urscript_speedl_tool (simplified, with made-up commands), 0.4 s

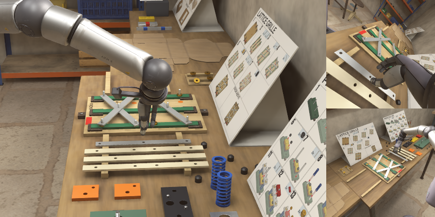R -45 566 1184, -10 99 -1, -3 1 100, 28, tips 13 19 104, 17 60 105, 4 59 105, -11 60 102. Base. Camera 628, 0 40 92, 100 -1 0

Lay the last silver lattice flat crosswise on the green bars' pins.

speedl(in_tool([-0.004, 0.000, 0.040, 0.00, 0.00, 0.00]), a=5)
rq_move(167)
set_thumb([0.000, 0.000, 0.000])
set_index([0.000, 0.000, 0.000])
set_middle([0.000, 0.000, 0.000])
set_ring([0.000, 0.000, 0.000])
set_base([0.000, 0.000, 0.000])
